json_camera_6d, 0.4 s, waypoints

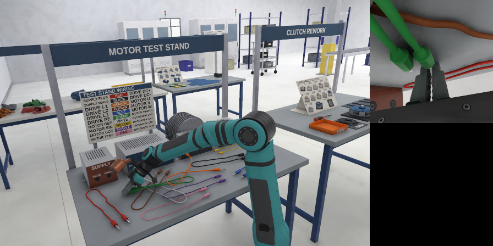R -294 338 1238, -62 78 5, 30 30 -90, 5. Base. Camera 735, -5 -94 -33
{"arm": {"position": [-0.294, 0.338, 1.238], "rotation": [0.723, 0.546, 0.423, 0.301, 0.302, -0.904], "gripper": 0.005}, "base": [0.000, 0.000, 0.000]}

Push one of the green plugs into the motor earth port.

{"arm": {"position": [-0.300, 0.341, 1.227], "rotation": [0.729, 0.540, 0.421, 0.297, 0.304, -0.905], "gripper": 0.000}, "base": [0.000, 0.000, 0.000]}
